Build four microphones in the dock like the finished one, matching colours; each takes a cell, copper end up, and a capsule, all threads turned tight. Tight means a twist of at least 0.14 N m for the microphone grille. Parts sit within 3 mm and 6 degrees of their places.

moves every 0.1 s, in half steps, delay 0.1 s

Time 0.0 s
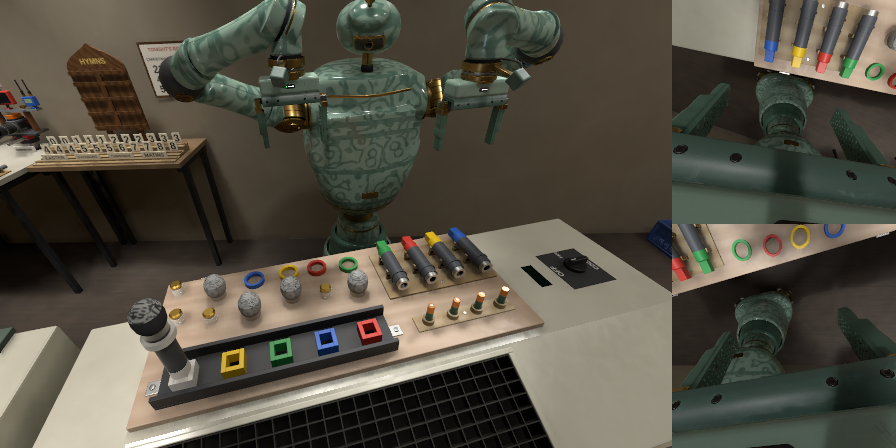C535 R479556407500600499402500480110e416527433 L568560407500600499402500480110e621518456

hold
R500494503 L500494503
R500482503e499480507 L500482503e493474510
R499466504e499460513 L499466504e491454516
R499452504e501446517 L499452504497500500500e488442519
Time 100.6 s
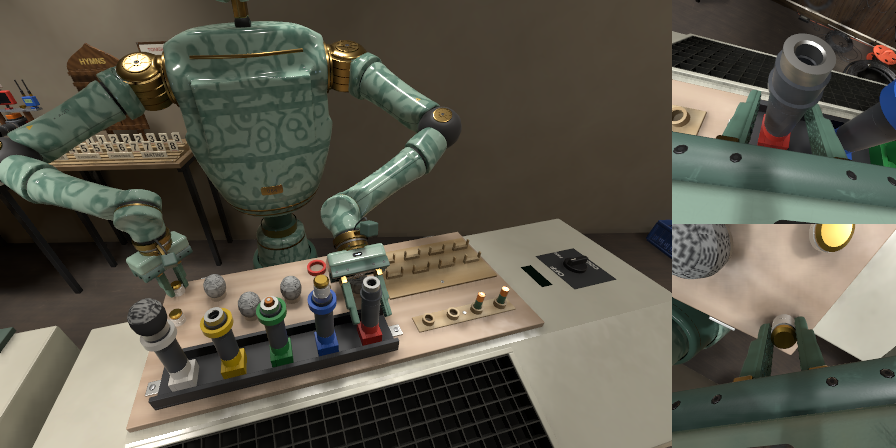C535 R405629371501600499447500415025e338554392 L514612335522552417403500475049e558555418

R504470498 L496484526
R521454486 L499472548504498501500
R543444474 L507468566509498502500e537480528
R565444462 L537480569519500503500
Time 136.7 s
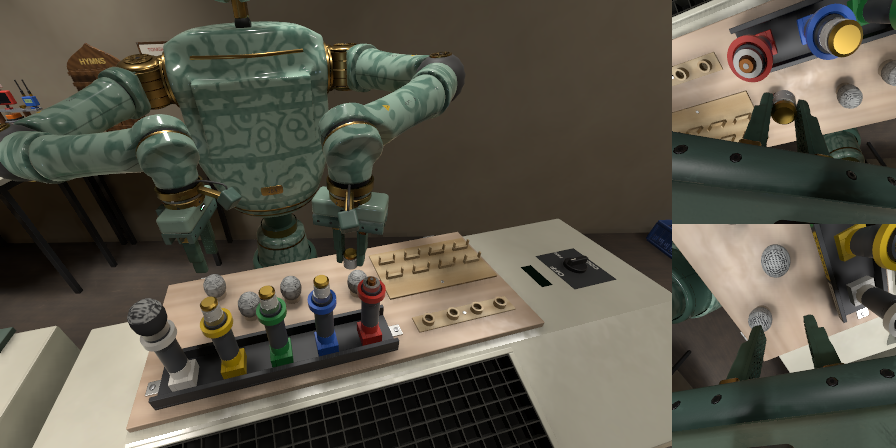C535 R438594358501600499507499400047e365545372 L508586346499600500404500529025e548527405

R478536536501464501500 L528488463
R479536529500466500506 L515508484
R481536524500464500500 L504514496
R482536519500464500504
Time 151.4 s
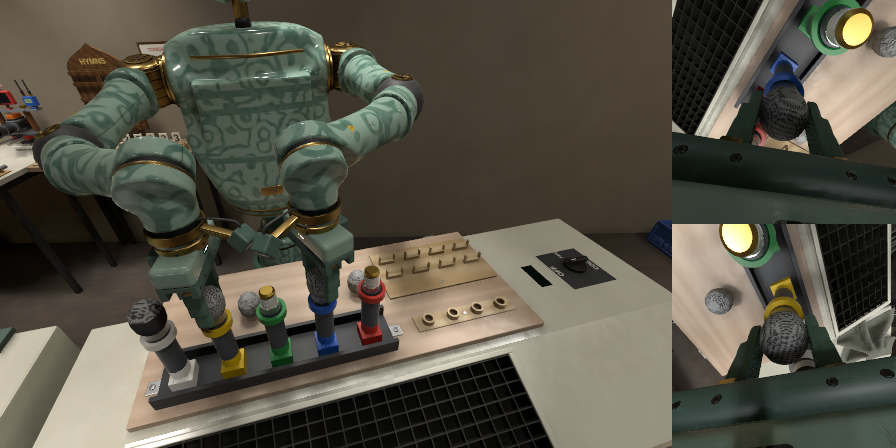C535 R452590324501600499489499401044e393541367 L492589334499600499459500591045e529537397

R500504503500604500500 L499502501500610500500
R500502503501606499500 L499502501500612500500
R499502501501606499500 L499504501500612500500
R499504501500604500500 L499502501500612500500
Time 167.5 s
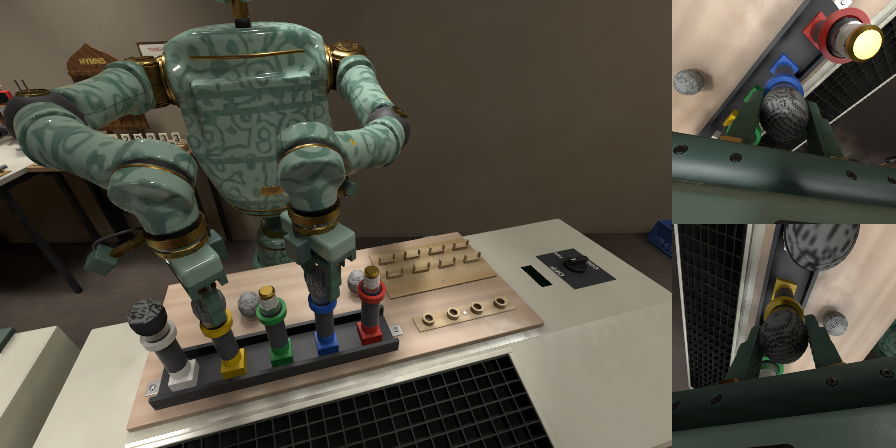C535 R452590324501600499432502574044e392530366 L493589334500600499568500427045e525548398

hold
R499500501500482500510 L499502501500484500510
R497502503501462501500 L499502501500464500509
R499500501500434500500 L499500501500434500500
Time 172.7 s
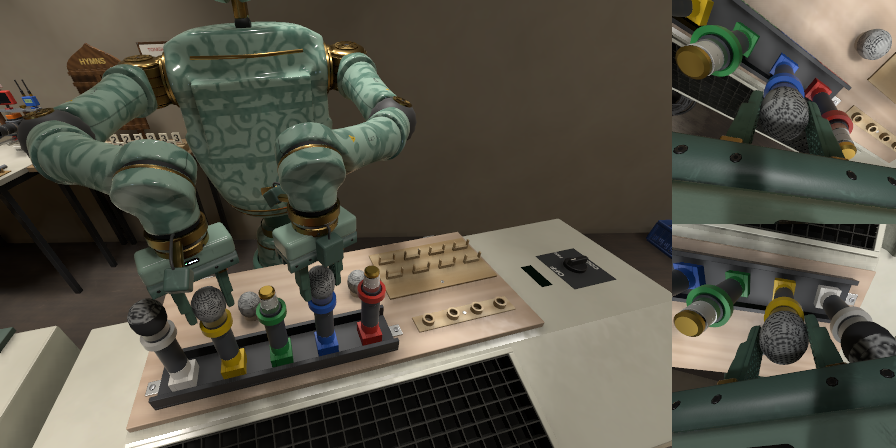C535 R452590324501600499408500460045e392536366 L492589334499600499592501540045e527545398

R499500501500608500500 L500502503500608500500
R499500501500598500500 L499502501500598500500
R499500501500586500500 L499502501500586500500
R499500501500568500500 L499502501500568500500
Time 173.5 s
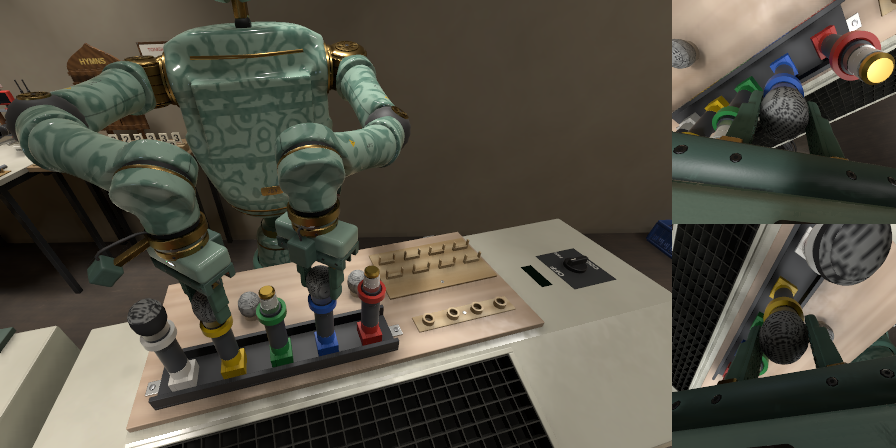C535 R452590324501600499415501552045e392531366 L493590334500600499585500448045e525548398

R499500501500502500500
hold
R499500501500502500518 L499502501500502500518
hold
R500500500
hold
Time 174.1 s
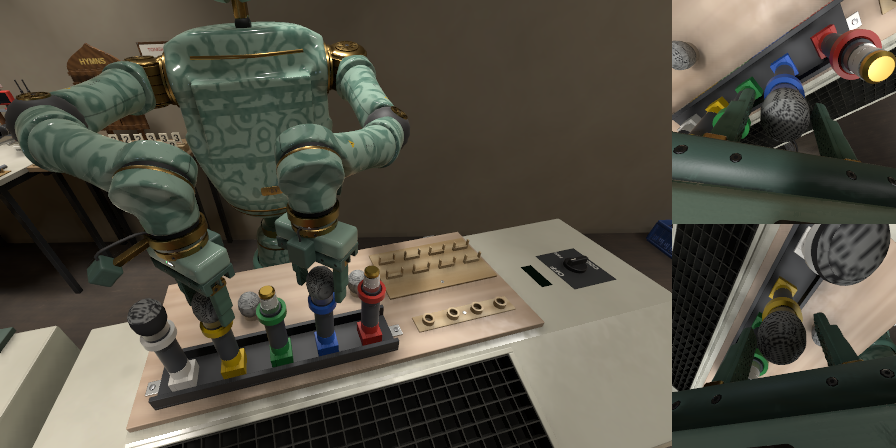C535 R452590324501600499415501553063e392531366 L492590334500600499585500447063e525549398

L500498503
hold
R499498501500498500500 L499498501500496500500
R499498501500484500500 L500500500500484500500
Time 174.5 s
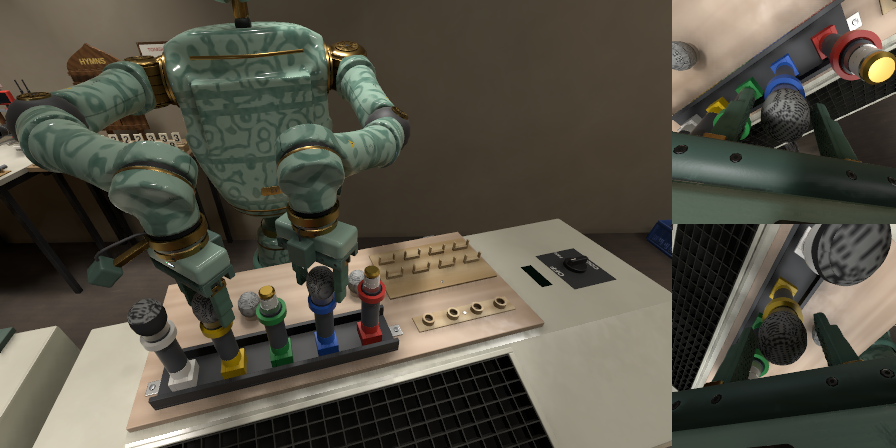C535 R452590324501600499415501553063e392531366 L492590334500600500585500448063e525549398

R500498500500466500500 L500498500500466500500
R501500501500440500500 L501498501500438500500
R501500501500418500500 L500498503500412500500
R500500503500408500500 L499500501500400500500
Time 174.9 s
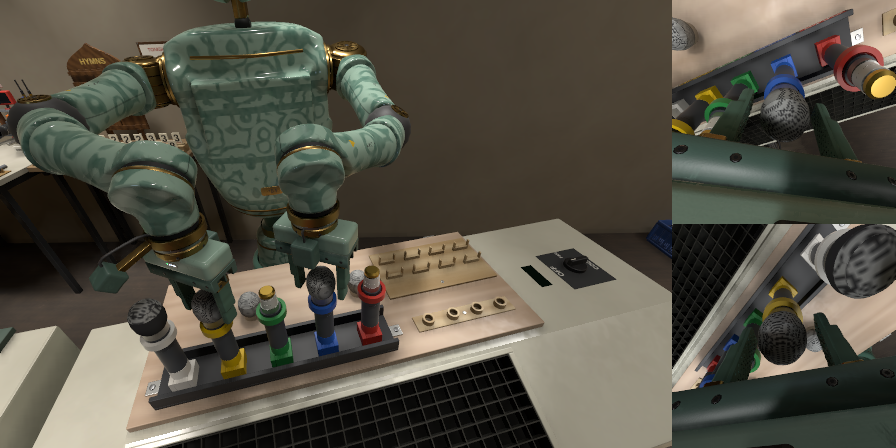C535 R452590324501600499403501523063e392533366 L493590334499600500598500479063e526547398

R499498501500406500500 L500498500500398500500e510480498
R499498501500406500500 L500498500500398500500
R500496500500412500500 L501498501500398500500
R501486501500446500500 L499500501500398500500
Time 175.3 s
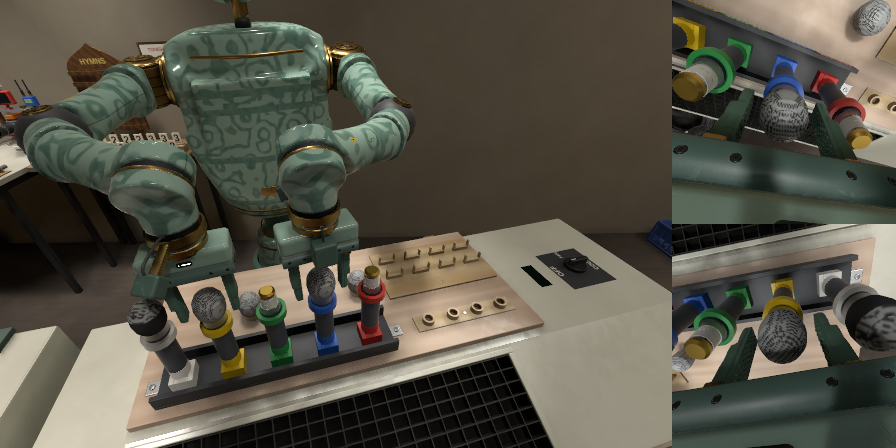C535 R452590325501600499410501456063e392537366 L493590334499600499586501551063e528544398

R500470503499480501500 L499498501501406499500
R499446504499492501500 L499484501501440499500
R498432511500488500500 L500466503500478500500
R497452530500478500500 L501440501500492500500
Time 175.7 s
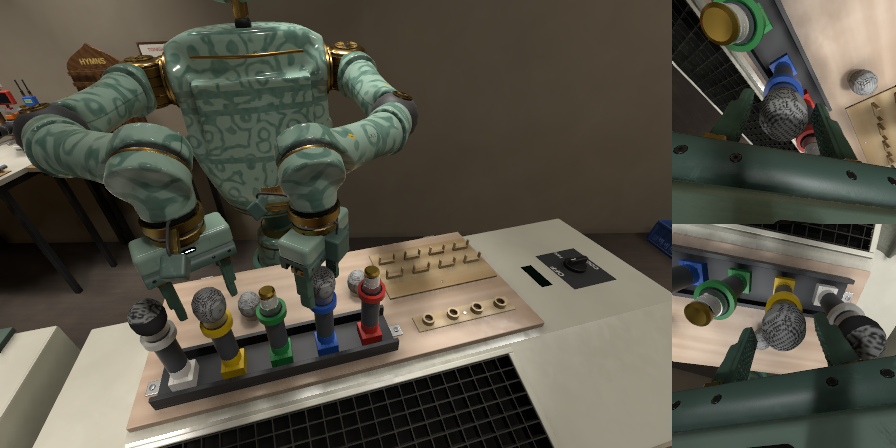C535 R452582325501600499420500439063e391532366 L492588334500600500546500589063e528540397

R494484548500468500500 L501422501500488500500
R493502556500464500500 L506438514500478500500
R493502558501462501500 L514466529500468500500
R496502558501462501500 L520492540500464500500
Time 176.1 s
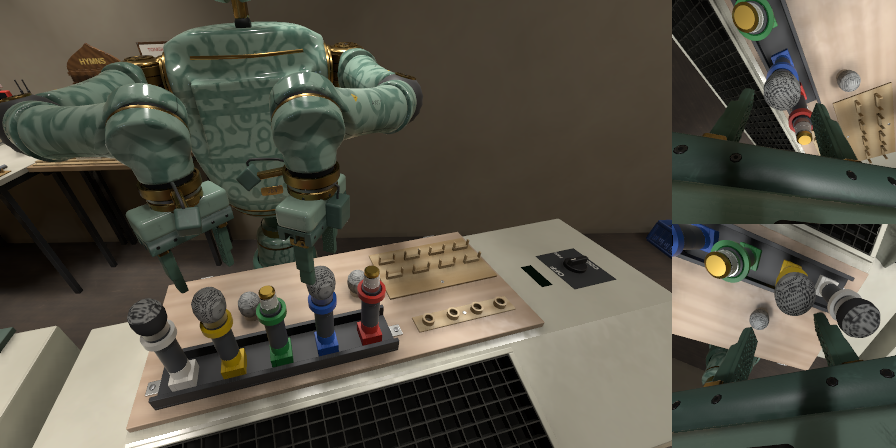C535 R450578334501600498436499423063e384531366 L493575336499600499535501594063e533533398

R497502557501462501500 L523504546500462500500
R497504551501462501500 L522508544500464500500
R496504545500464500500e487516502 L521508546501464501500
R496502540501464499500 L521508546501462501500
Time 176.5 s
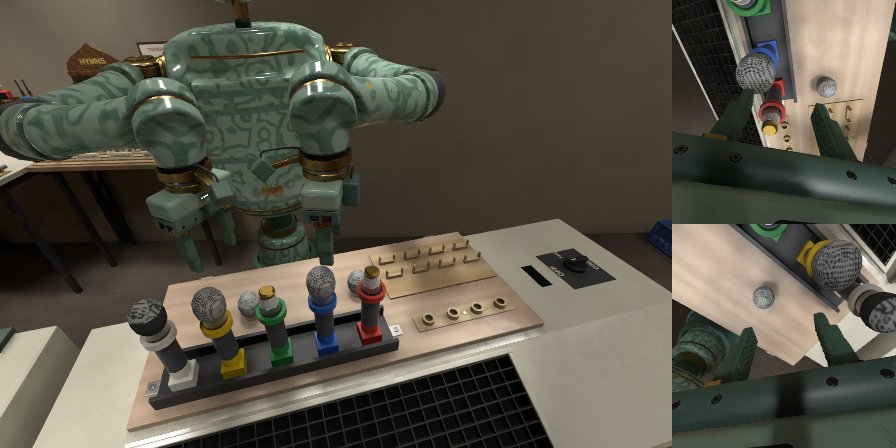C535 R450579346500600498461499408063e380534367 L498576345500600498509502600063e544532403

R499502534503464500500 L522508544503462500500
R501502528501462501500 L522508544503464500500
R503504524501462501500 L521508546500464500500
R504502517500464500500 L521508546500464500500
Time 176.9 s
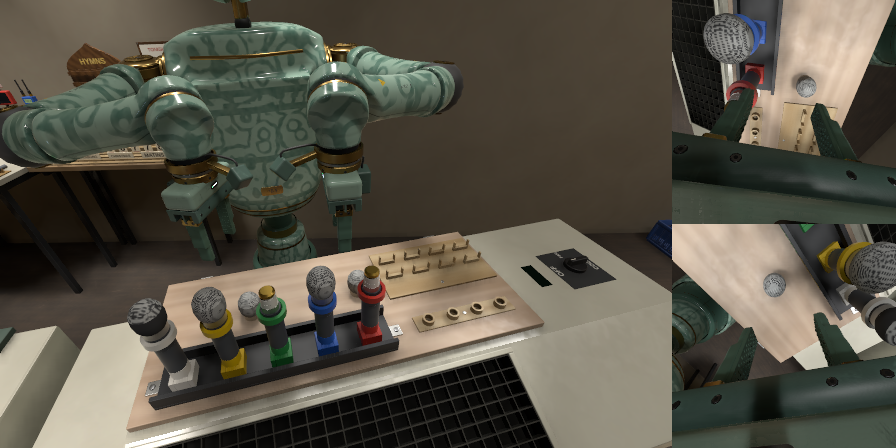C535 R450580352501600499487499401063e379536367 L502578355499600499481501598063e553530409

R505502513500464500500 L520506543501464501500
R506502508500464500500 L520512540503464500500
R507504504500462500500 L519520539501462499500
R506506503500462500500e510522501 L516538536500462500500
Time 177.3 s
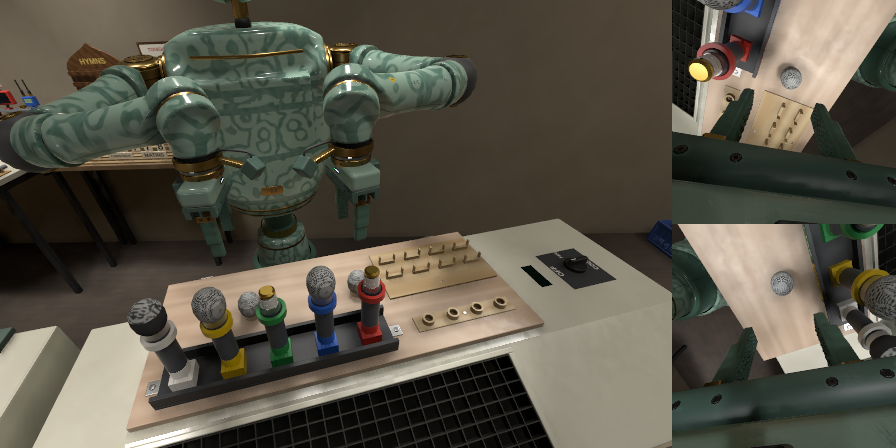C535 R451580355501600499515499401063e380539367 L507580364500600499455500589063e560529414

R506510503500464500500 L514554529500464500500
R506522503500464500500 L509578519501464501500
R506534500500462500500 L506594511500466500500
R503552500499462501500 L502600507501470499500
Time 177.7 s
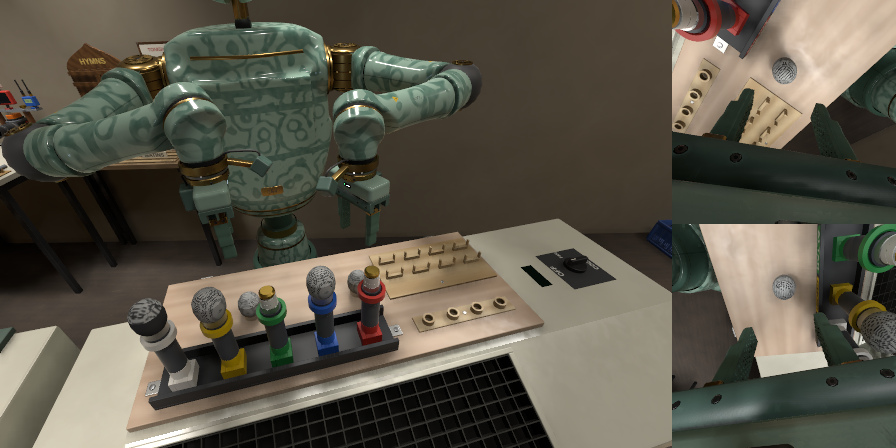C535 R452584355501600499541499409063e382545368 L509594369499600499432500574063e563537418

R501564501499464501500 L500592503500474500500
R500574503500464500500e504574522 L499568501500482500500
R500580503500464500500 L499540501500490500500
R500580500500464500500 L500518500
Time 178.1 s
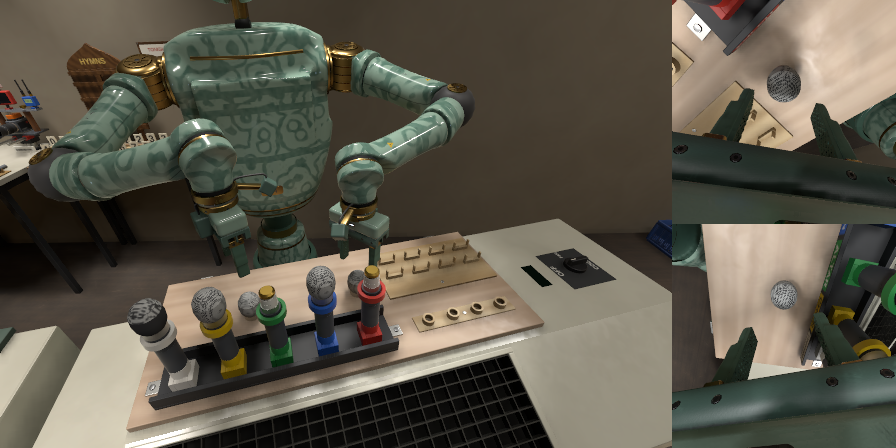C535 R452601355500600499567499426063e383560372 L510612369500600500421500561063e562545418

R500574500499468499500 L499508501500498500500
R500554500499478499500
R499530501499486499500
R499514501
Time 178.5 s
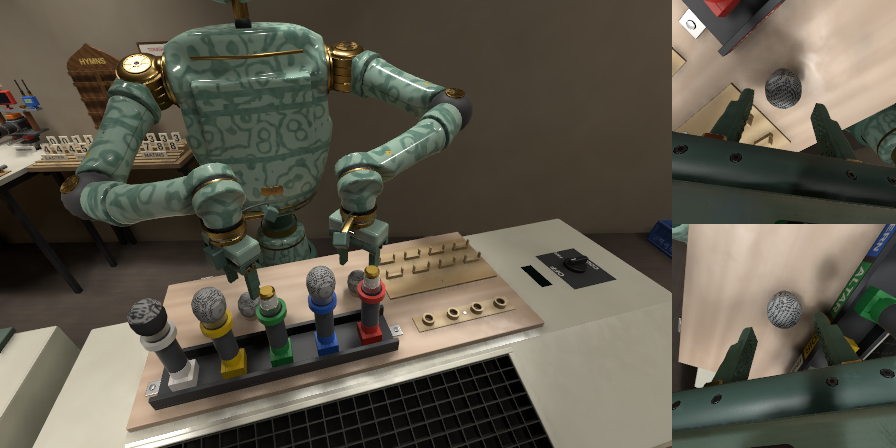C535 R452612355501600499578499438063e383569377 L509613369500600500420500560063e562546418

R501506501500496500500
hold
hold
hold
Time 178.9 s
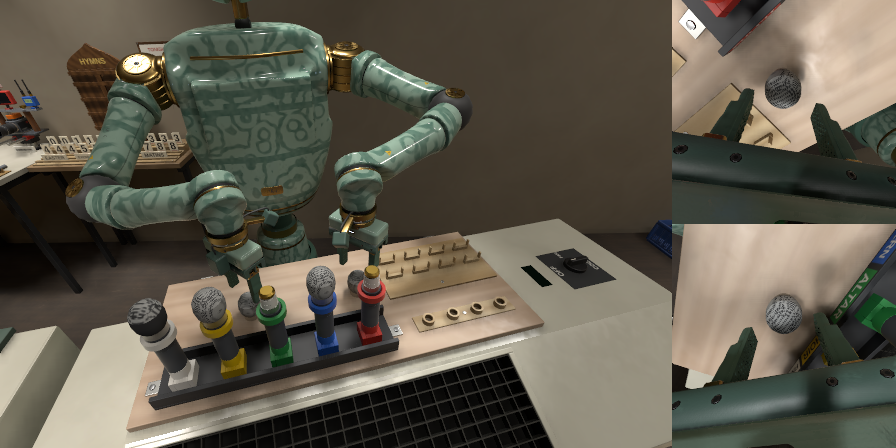C535 R453614355501600499580499440063e384569377 L509613369500600500420500560063e562546418

R499506501499502501500 L500506500497500500500
R500516500 L500516500
R500530500 L500530500499500499500
R499540501 L500540500
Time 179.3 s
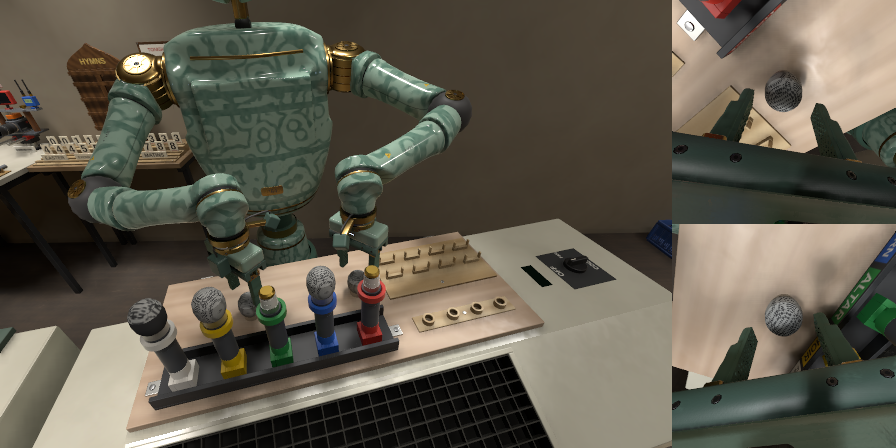C535 R453617355500600499580499440063e384571378 L510616369500600499420501560063e561548418

R499542501 L499546501
R500542503 L499544501
R501530501e504522517 L501532501
R500518500 L500518503
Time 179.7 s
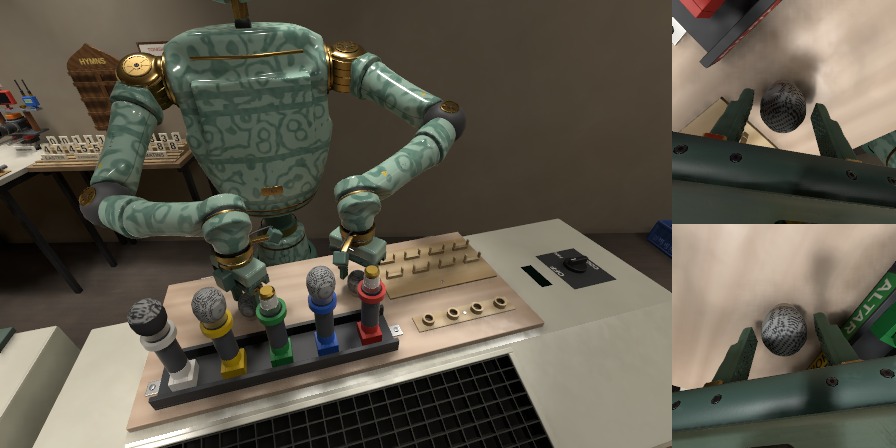C535 R453626355500600499580499440063e385576382 L510625369500600499420501560063e560553418

R500510500 L499510501
R499506501 L499506501
L500502500
hold
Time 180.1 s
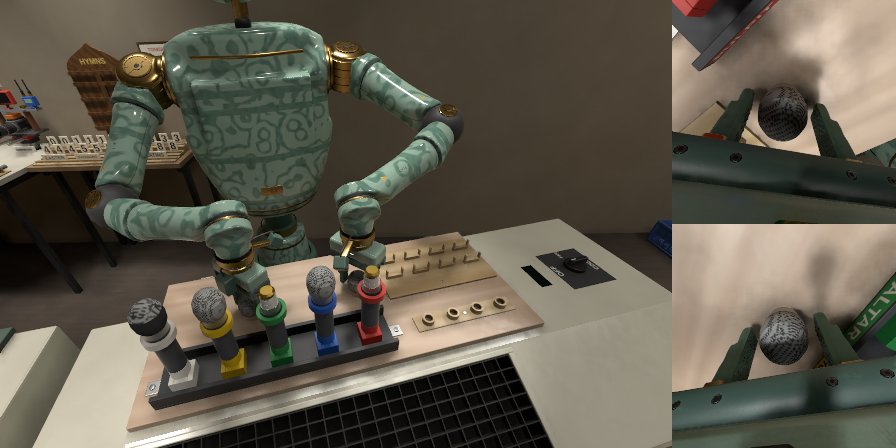C535 R452627355500600498580499440063e385577382 L509627369500600499420501560063e559554419

R500498500500500500460 L500498500500498500460
R500498500500500500460 L500498500500498500460
R500500500500500500460 L500498500500500500460
R501500501500500500490 L499498501500500500490
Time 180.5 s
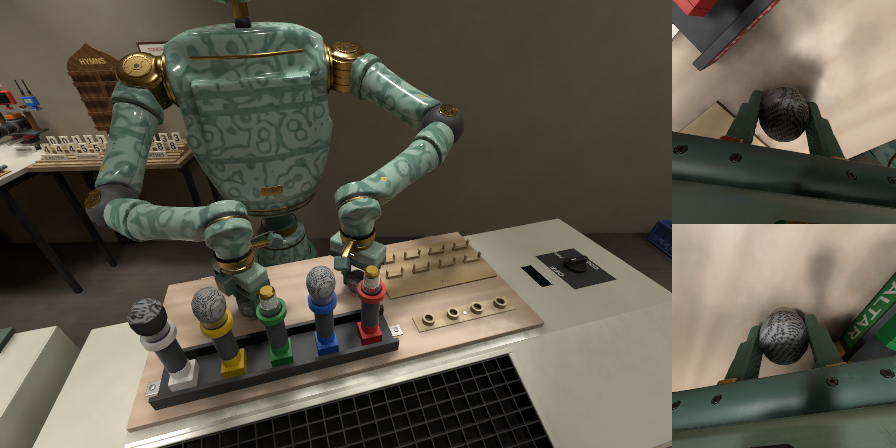C535 R453627355500600499580499440045e385577382 L509627369500600499420501559045e559554419

R500500503500500500490 L499498501500500500490
R499500501500500500490 L500500500500500500490
hold
hold
L499498501
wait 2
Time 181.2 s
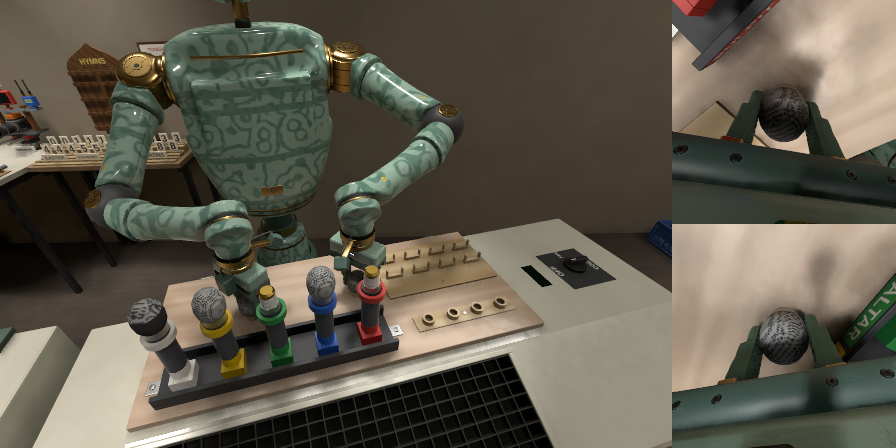C535 R452627355500600499580499440045e385577382 L509627369500600499420501559045e559554419

hold
R500486500 L500486500
R500470503500498500500 L500468500500498500500
R504446517500492500500 L500440500500492500500
R503430535500484500500 L501416501500488500500
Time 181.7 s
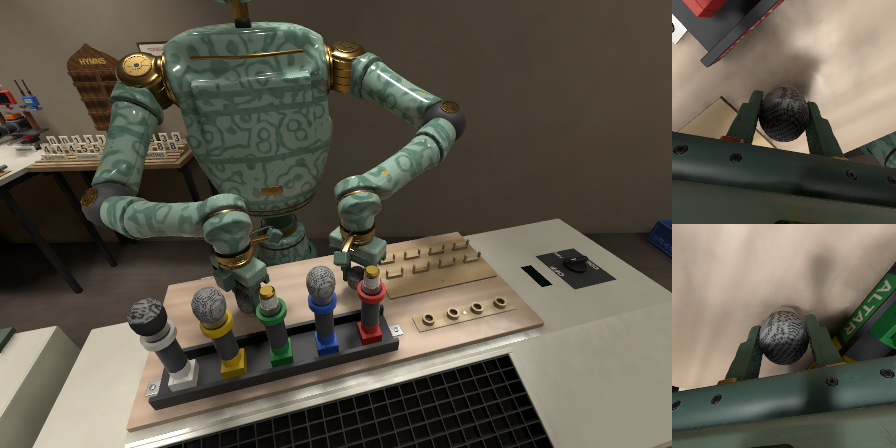C535 R453621356500600499581499442045e384574380 L509620369500600499418501557045e561550418

R507418552500474500500 L501398501500484500500
R508414559501468501500 L499390501500482500500
R516410542501466501500 L500388497501480501500
R525410514501466501500e527440470 L502390489501478501500
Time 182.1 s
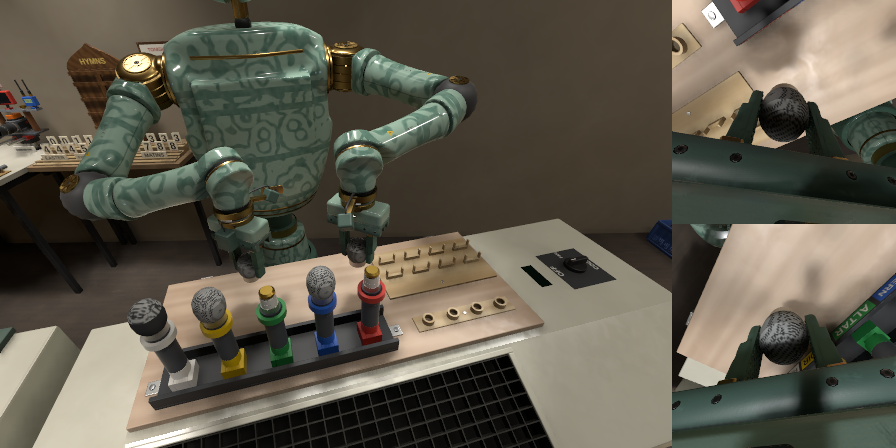C535 R455603366500600498592499460045e384564374 L510598369500600498412501547045e563537418

R533420473501470501500e540450477 L504400466501472501500
R537434439500474500500 L507414442501468499500
R537444418501478499500 L509438419501466499500
R537450409499482499500 L510456406500464500500
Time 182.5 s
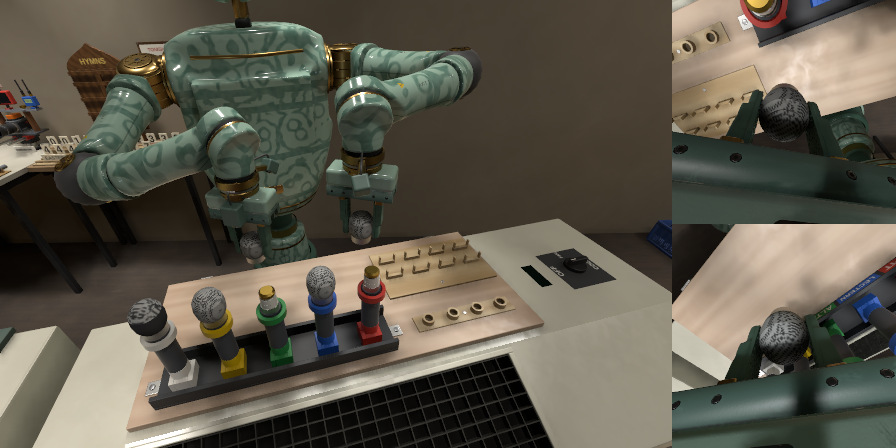C535 R462589356500600499598500479045e394554370 L511580358500600500403500526045e558525413

R535452408499484499500 L513472406499466501500
R535452411497482500500e566458498 L513482414497470500500
R536456413496482499500e570454504 L509500443499480499500
R530464422497486497500 L502516474499490499500
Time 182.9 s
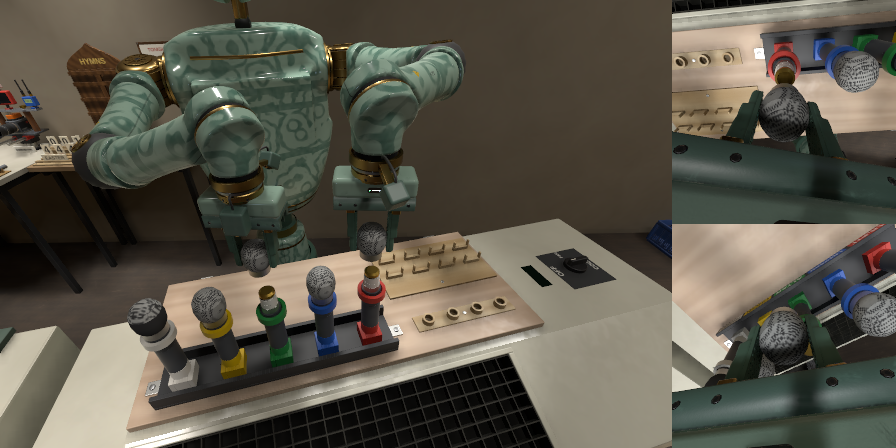C535 R470579337500600500600500492045e408545370 L513576340499600500400499505045e547523405

R519486450499492499500 L501516493
R510508477497496500500 L501508499
R502512491
R500506497 L499500501
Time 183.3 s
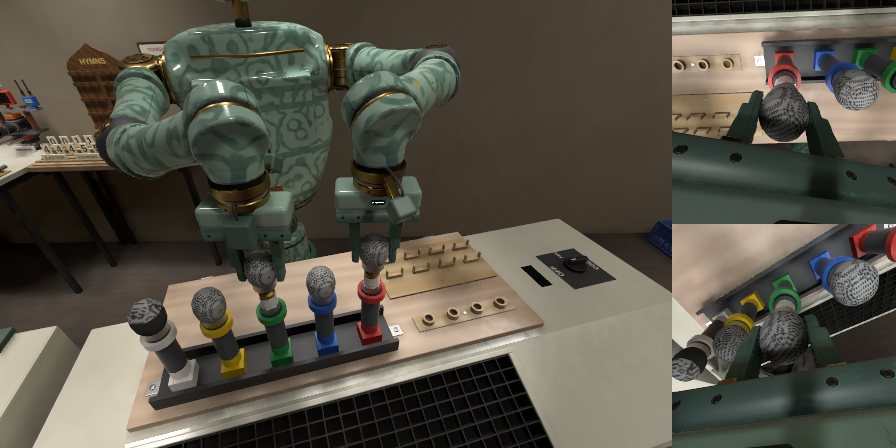C535 R472579330500600499600500496045e415542372 L513578339499600499400499503045e546524404

R500502500
hold
hold
hold
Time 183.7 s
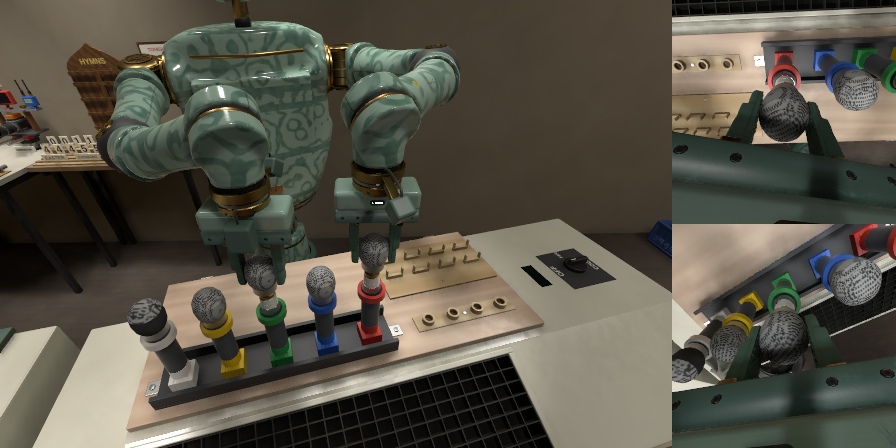C535 R473579329500600499600499496045e415542372 L513578339499600499400499504045e546524404

L499500501
R499500501 L499504501
R501504501499498501500 L500508503
R501508501 L500510503
R500510503 L500510503
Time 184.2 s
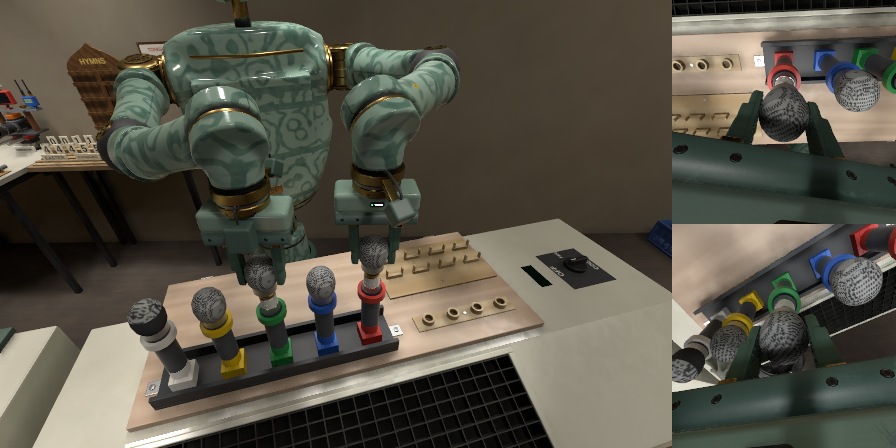C535 R473580329500600498600500497045e416543372 L513580339500600499400500504045e547525404

R499510501 L499510501
R499510501 L499510501
R499510501 L499510501
R500510500 L500510500
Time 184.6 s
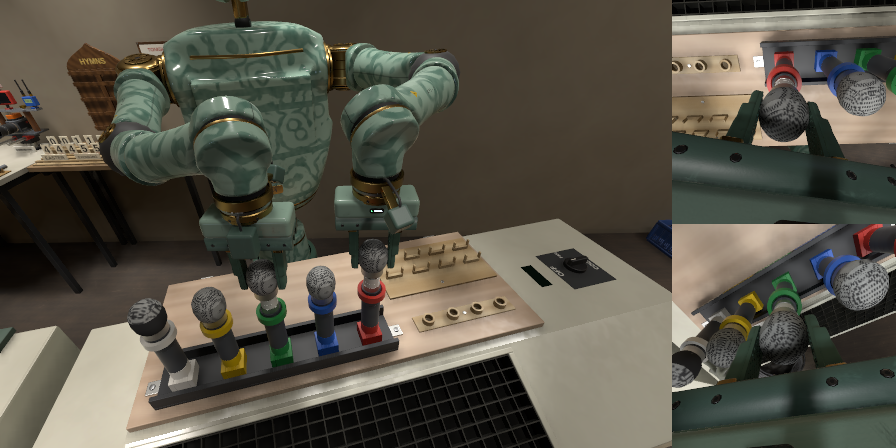C535 R473582329500600498600500497045e415544372 L513582339499600499400499504045e547527404

R500510500 L500510500
R500510503 L499510501
R500510503 L500510503
R499510501 L500510503
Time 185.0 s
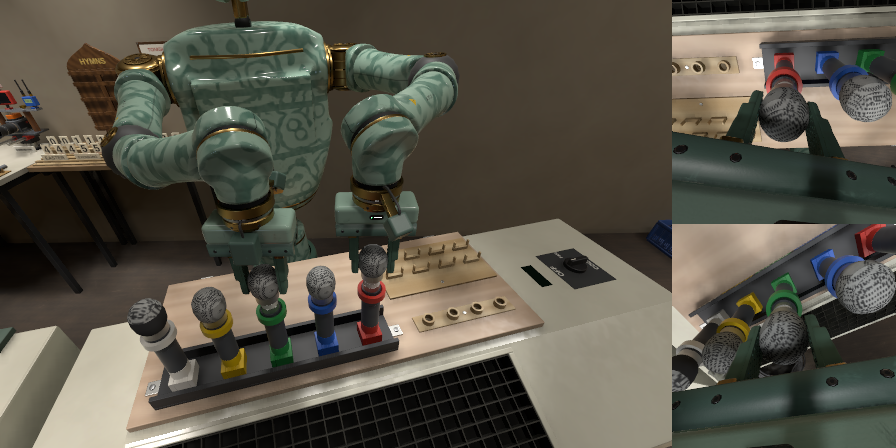C535 R473585329500600498600500497045e415546372 L513585339500600499400500504045e547528404

R500510500 L499510501
R500510500 L499510501
R499510501 L500510500
R500510503 L501510501
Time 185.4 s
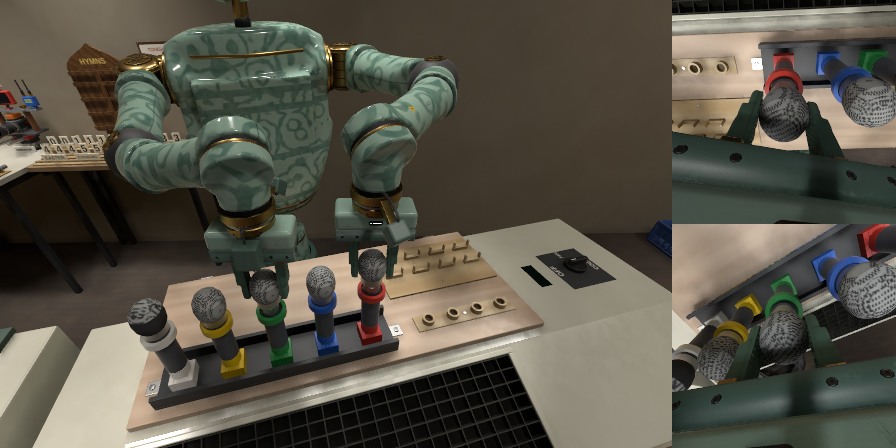C535 R473587329500600498600500497045e415547373 L513587339499600499400499504045e547529404

R500510503 L499510501
R499510501 L499510501
R499510501 L499510501
R500512500 L499510501
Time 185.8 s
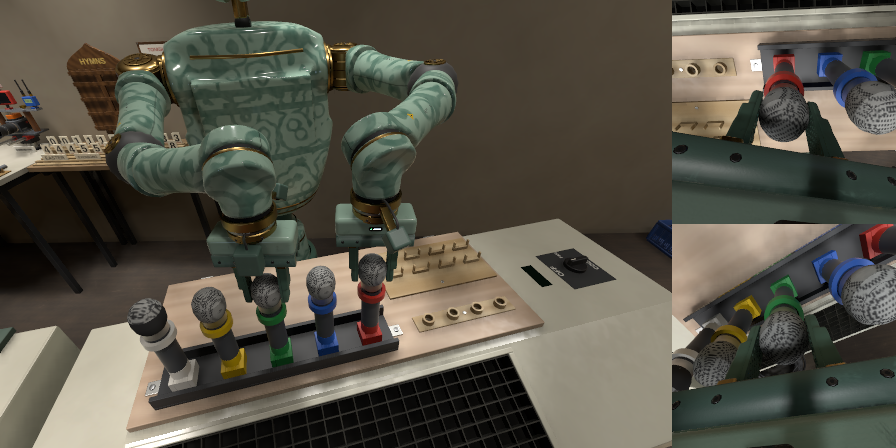C535 R473590329500600498600500497045e415548373 L513589339499600499400500503045e546531404

R500512500 L500512503
R500498500 L500498500
hold
hold
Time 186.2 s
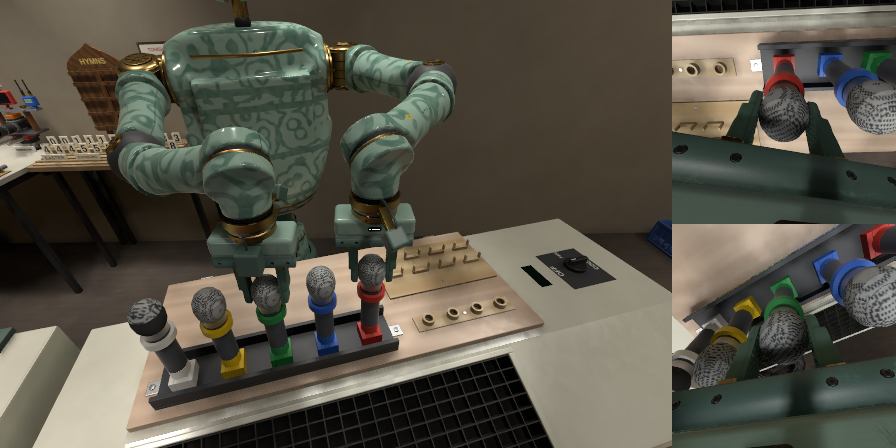C535 R473590329500600498600500497045e415548373 L513589339500600499400500503045e546531404

hold
hold
hold
hold
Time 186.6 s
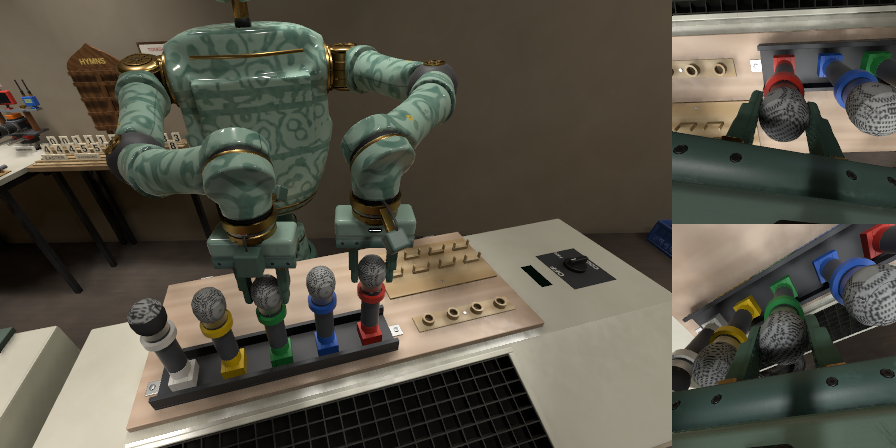C535 R473590329500600498600500497045e415548373 L513589339500600499400500503045e546531404

R499500501500504500500 L500500503500502500500
R500500503501510499500 L500502503500510500500
R500502503501530499500 L500504503500530500500
R501504501501564499500 L500504500501564501500
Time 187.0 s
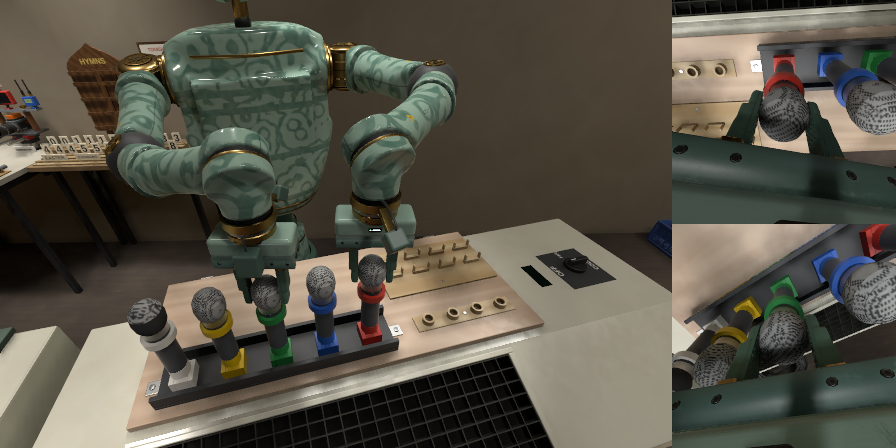C535 R472590329500600498600500491045e415548373 L513589339500600499400500509045e547531404

R500504500501592499500 L500504500501592501500
R500504500501604499500 L499504501501604501500
R500502500501606499500 L499504501501606501500
R499504501500606500500 L499504501501604501500
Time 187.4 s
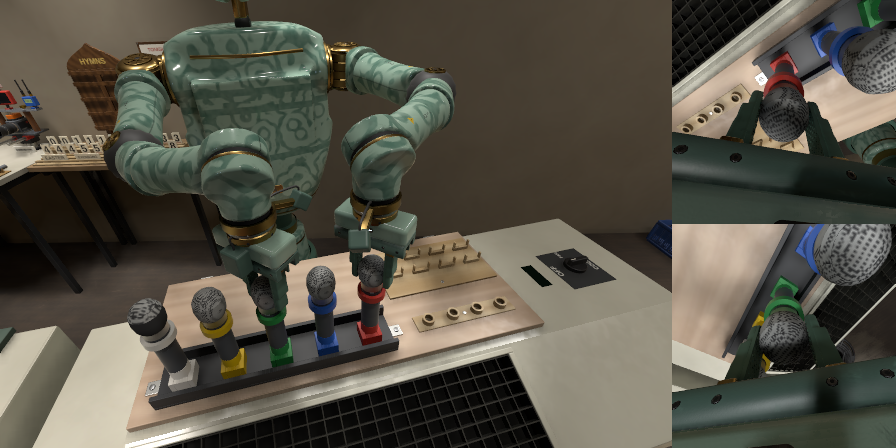C535 R473590329500600499573499432045e415547372 L513589339500600499427501568045e546535404

R499504501499606499500 L497502503501604501500
R499502501499606499500 L499504504501606501500
R500502500500604500500 L499504504501606501500
R500502500500606500500 L500502503503606500500
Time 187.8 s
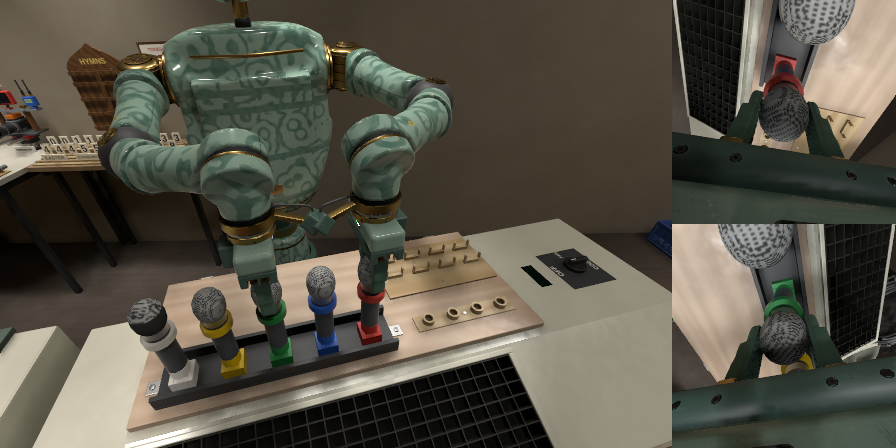C535 R473590330501600499505499400045e414545372 L513589339499600499494501600045e546540405

R499504501500606500500 L500504503503606500500
R499504501500606500500 L500504503503608500500
R499502501500606500500 L500504503501606499500
R500502500500606500500 L500504503500606500500
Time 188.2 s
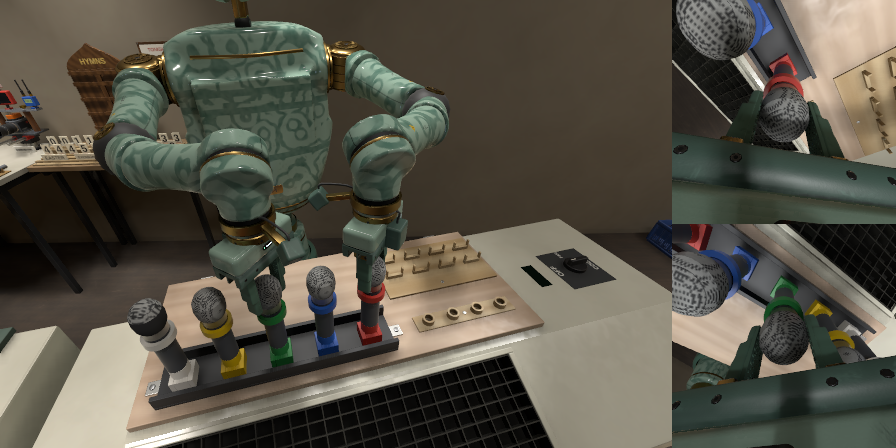C535 R473590330501600499434500425045e413543371 L513589339499600499566501575045e545544405

R500502500500606500500 L500504503500606500500
R499504501500606500500 L499504501500606500500
R499504501500604500500 L500502500500604500500
R499502501500606500500 L499502501501606501500
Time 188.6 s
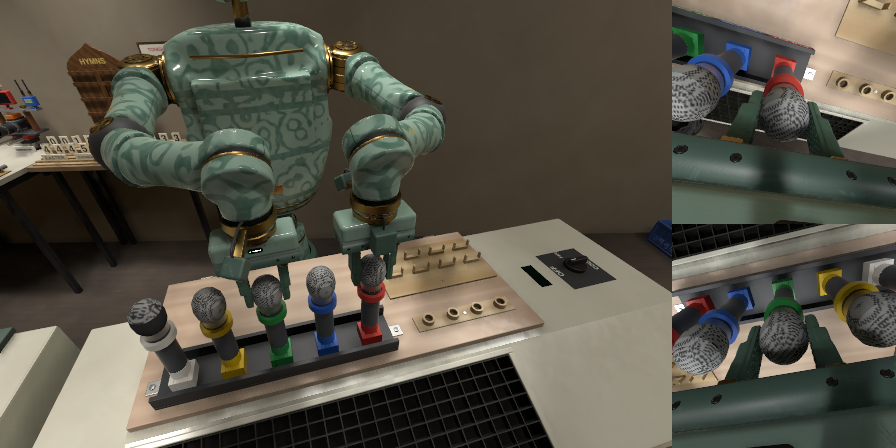C535 R473590330501600499400501493045e412541370 L513589339500600499600500508045e543547405

R499504501500606500500 L499504501501606501500
R499504501500604500500 L499504501500604503500
R499504501500588500500 L499504501500590503500
R499504501500550500500 L499504501501550501500
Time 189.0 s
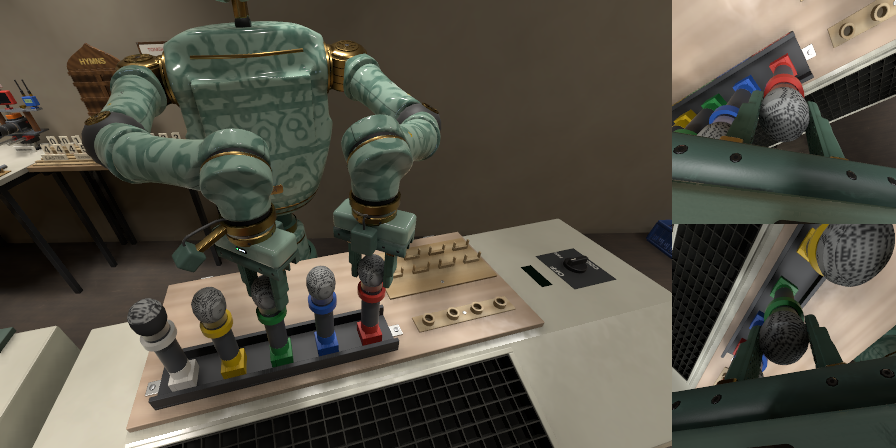C535 R473590330501600499423502564045e412539370 L514589339500600499578499437045e542551405

L497504503501516501500
hold
hold
R500498500500500500500
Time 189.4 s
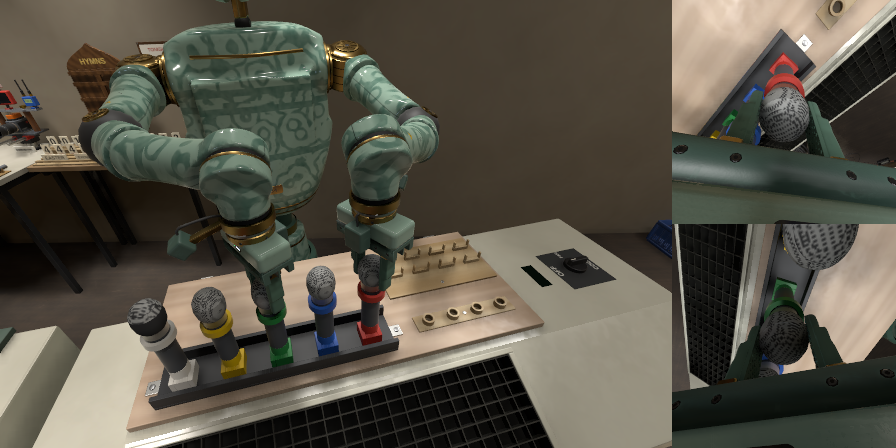C535 R473590330501600499433502574045e411538370 L513589339500600498568499427045e542551405

L499502501
hold
hold
R500502503501482501510 L499504501503484503510
R499502501503462503509 L499504501503464503509
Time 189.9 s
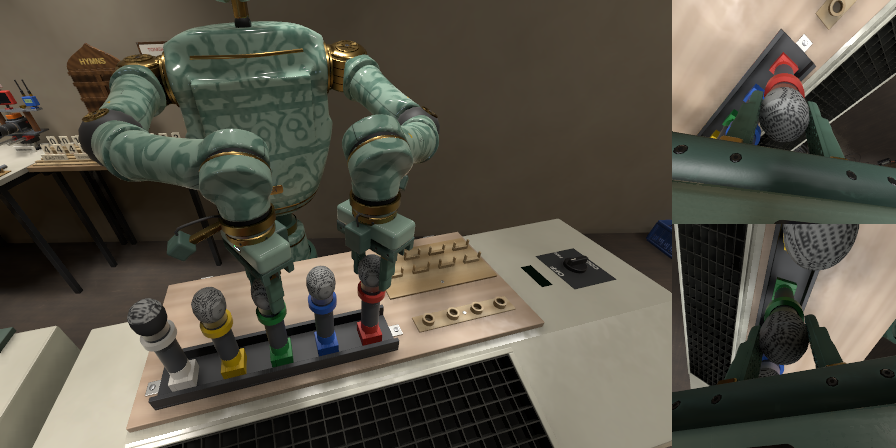C535 R473590329501600499432501573047e412539370 L513589339500600499569499428045e542551405

R500502500501432501500 L499502501504434501500
R500500500500408500500 L500498500503408500500
R499500501500396500500 L500498500501396499500
R500500503501394499500 L499498501501394499500
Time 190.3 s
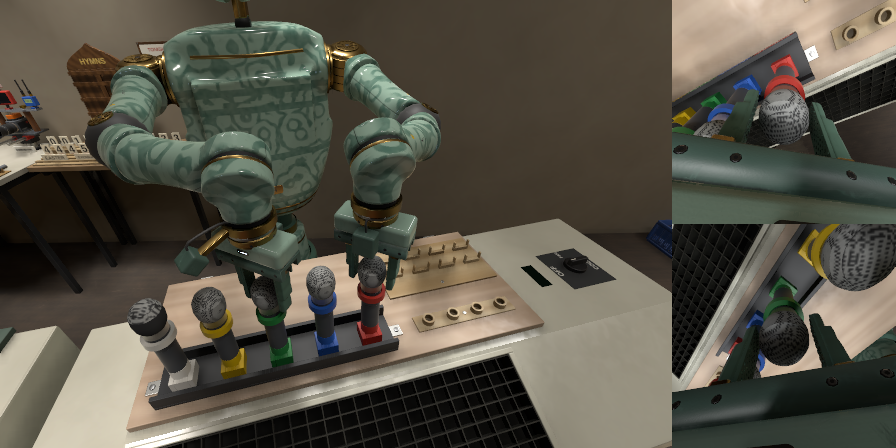C535 R473590329500600500404500527054e413541371 L513590339499600501596501473054e542548404

R501498501501394499500 L499498501501394499500
R500498500500394500500 L500498500500394497500
R500500500500396500500 L501498501500394497500
R500500500500396500500 L500500503500394500500
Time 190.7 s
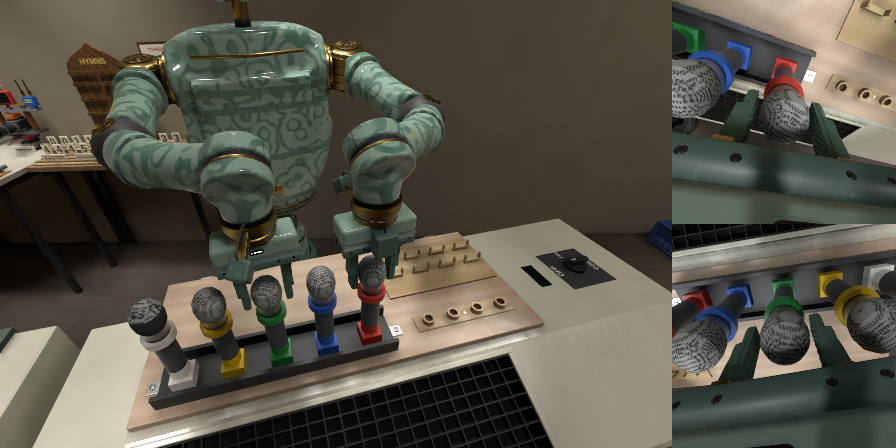C535 R473590329500600500413500451054e414543371 L513590339499600500587500549054e544544404

R499498501500394500500 L499498501500394500500
R500500503500394500500 L500498500501394499500
R500500503500394500500 L500498500501394499500
R500498500500394500500 L499500501501394499500
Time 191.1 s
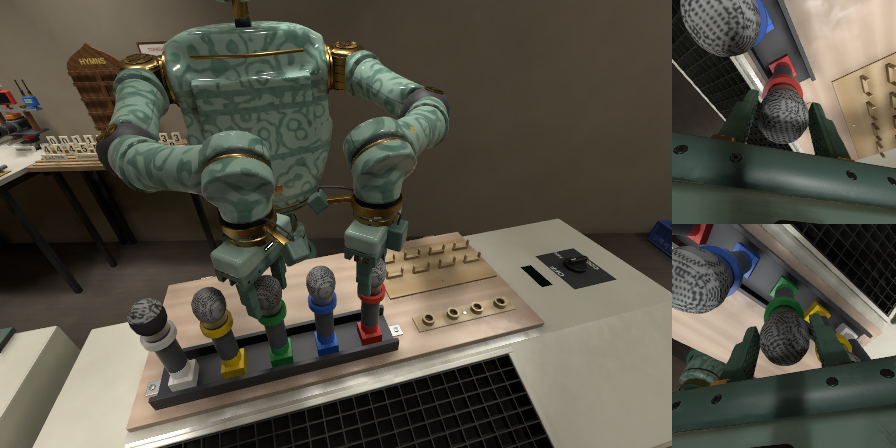C535 R473591330500600500472500404054e414545372 L513590339499600500527500596054e545540404

R500498500500392500500 L500498500501394499500
R500500500501394499500 L501498501501394499500
R499500501500394500500 L501498501501394499500
R499500501500394500500 L499500501501394499500
